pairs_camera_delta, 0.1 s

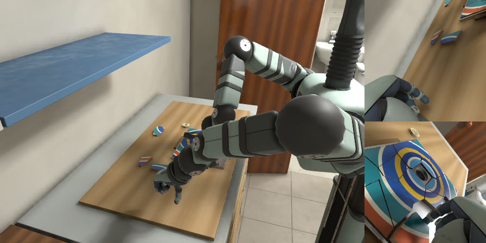R 110 136 1049, -3 91 42, 33 -38 86, 30, tips 13 10 104, 12 67 105, 6 38 53, -9 35 47. L -37 208 779, 0 89 46, 73 31 -60, 28, tips 12 -11 104, 13 -67 105, 5 -37 62, -8 -34 55. Base. Camera 639, 0 -89 -46

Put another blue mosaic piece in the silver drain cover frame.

R: position x=-3 y=+1 z=-1 grip=-15 thumb thumb_x=+0 thumb_y=+7 thumb_z=+0 index index_x=+0 index_y=-8 index_z=+0 middle middle_x=+0 middle_y=+0 middle_z=+0 ring ring_x=+0 ring_y=+1 ring_z=+0 | L: position x=+0 y=+0 z=+0 grip=+1 thumb thumb_x=+1 thumb_y=+0 thumb_z=+0 index index_x=+0 index_y=+0 index_z=+0 middle middle_x=+0 middle_y=+0 middle_z=+0 ring ring_x=+0 ring_y=+0 ring_z=+0 | base forward=+0 left=+0 turn_left=+0.0
